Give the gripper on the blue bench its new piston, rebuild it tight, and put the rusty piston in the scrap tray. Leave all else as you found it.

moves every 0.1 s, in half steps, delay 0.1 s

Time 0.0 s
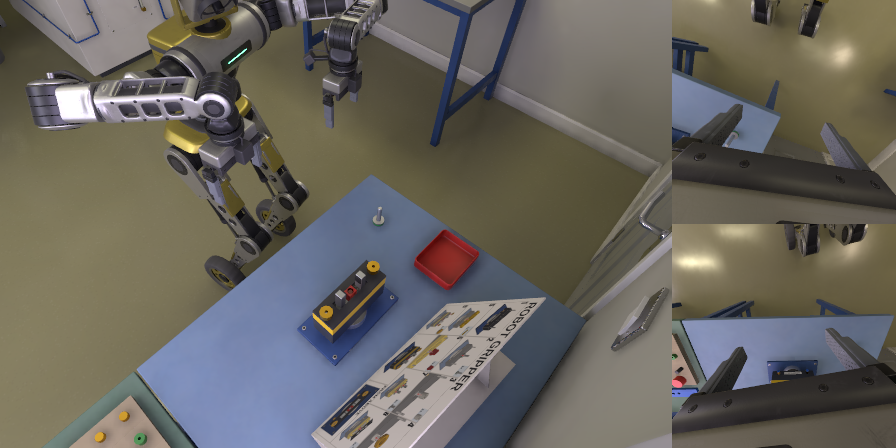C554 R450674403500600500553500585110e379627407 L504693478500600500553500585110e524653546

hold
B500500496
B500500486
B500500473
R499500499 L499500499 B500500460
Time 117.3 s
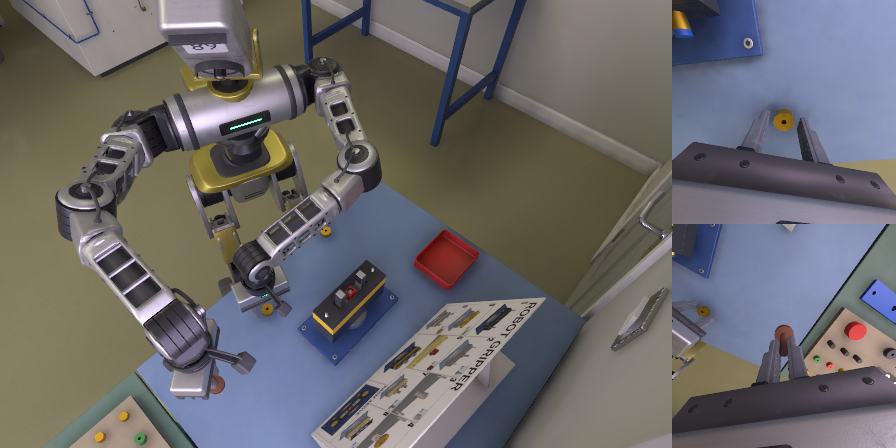C554 R446695308500600500499500400011e398645362 L461738360500600500411500454040e513669408

hold
L500500500500500500500
hold
hold
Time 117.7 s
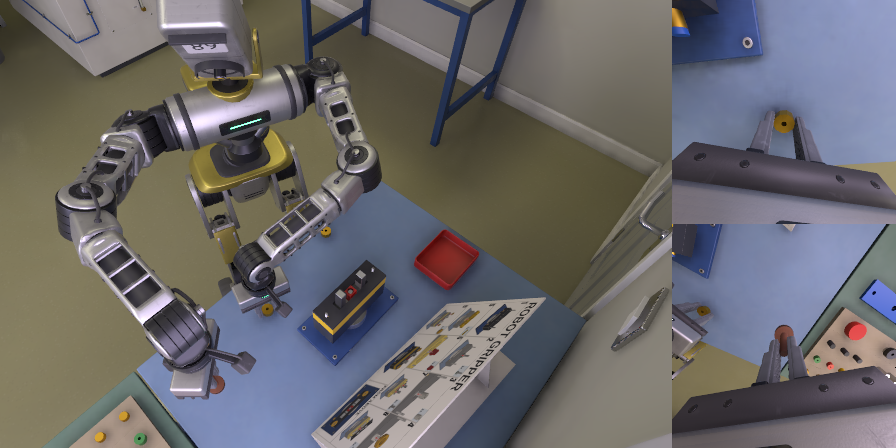C554 R446695308500600500499500400011e398645362 L461738360500600500412500453027e512669408

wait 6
L501484499
L501464499500496500500
L500432500500468500500
L501404501500438500500
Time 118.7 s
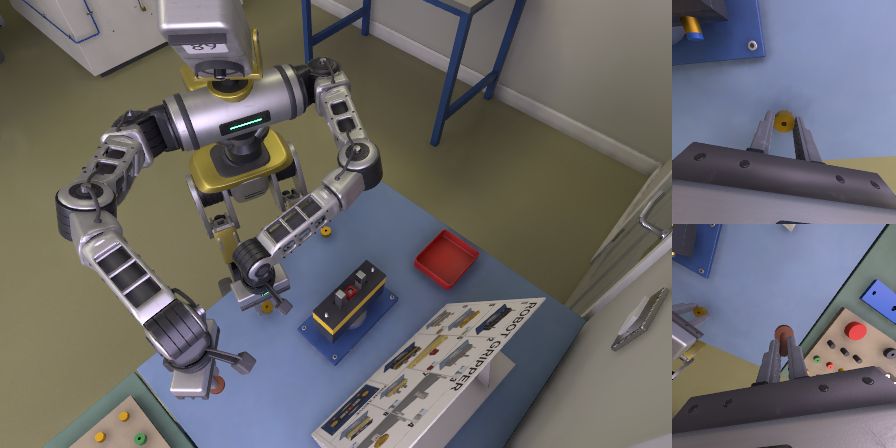C554 R446695308500600500499500400011e398645362 L461732360500600500414500450027e513667409

L503388500500424500500
L509386498500416500500
L525392489500406500500
L545404479500398500500
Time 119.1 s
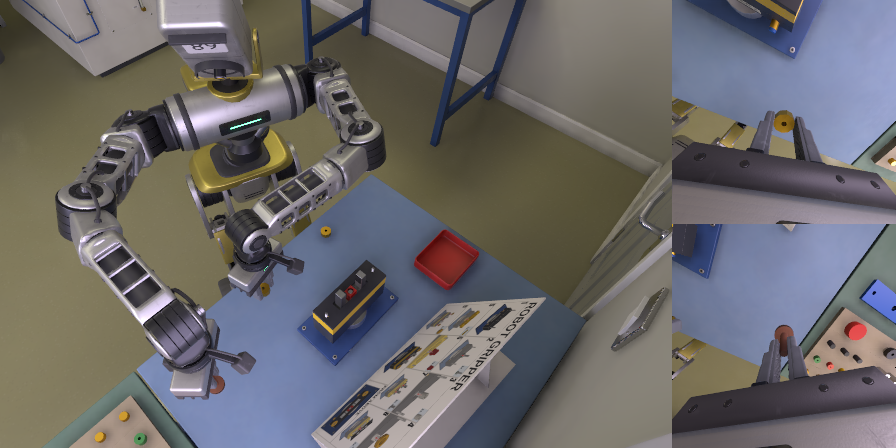C554 R446695308500600500499500400011e398645362 L463706359500600500465500406027e514652411

L571428469500396500500
L590452460500398500500
L600476457500408500500
L600496457500416500500
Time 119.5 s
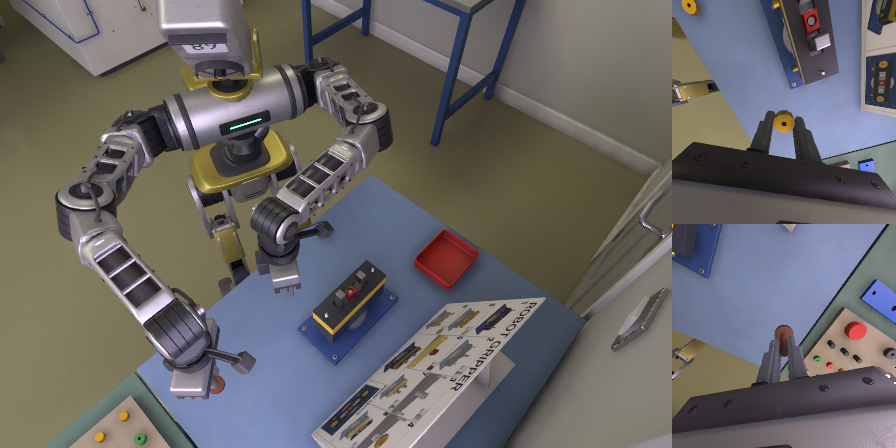C554 R446695308500600500499500400011e398645362 L479695352500600500531500405027e516647413

L584528466500418500500
L560550474500422500500
L532552485499452499500
L510542496499484499500
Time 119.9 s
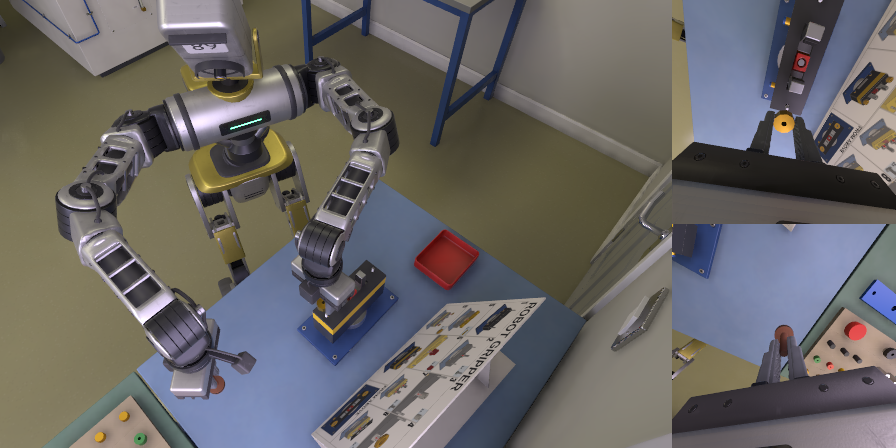C554 R446695308500600500499500400011e398645362 L495702345500600500579500439027e520651413

L499524501500498500500
hold
hold
hold
L500506500
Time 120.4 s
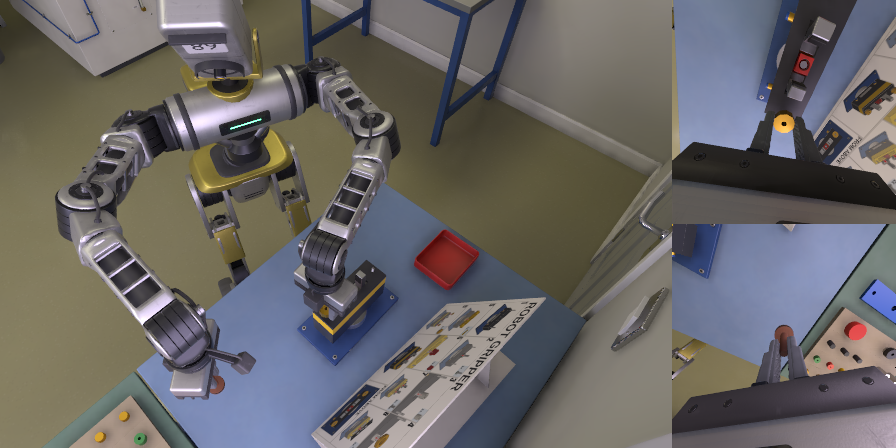C554 R446695308500600500499500400011e398645362 L495706345500600500580500440027e520652413

L500514500
L500516500
L501512501
L500506500
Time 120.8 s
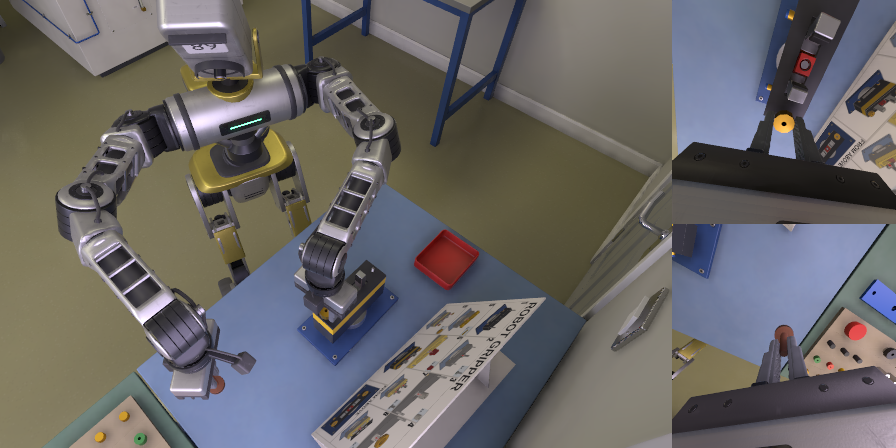C554 R446695308500600500499500400011e398645362 L495708345500600500580500440027e521654413

L500502500500508500500
L500502500500550500500
L500502500500594500500
L501502501500616500500
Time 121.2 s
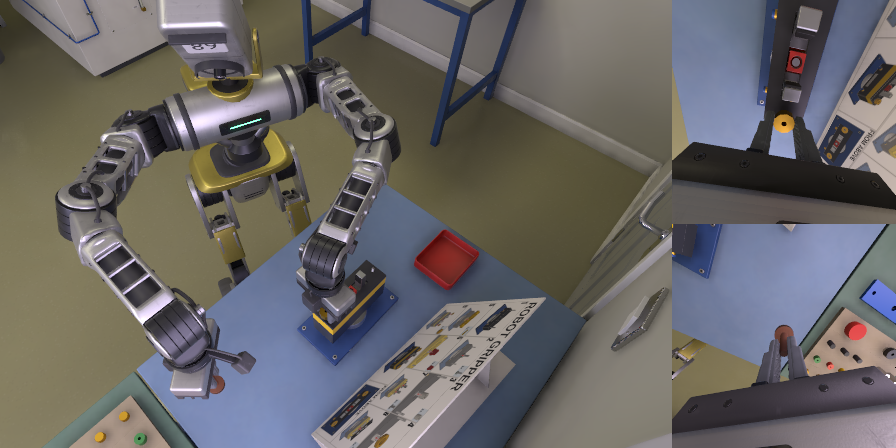C554 R446695308500600500499500400011e398645362 L495708345500600500554500416027e521654413

L501502501500620500500
L500502500500620500500
L500502500500620500500
L500502500499620499500
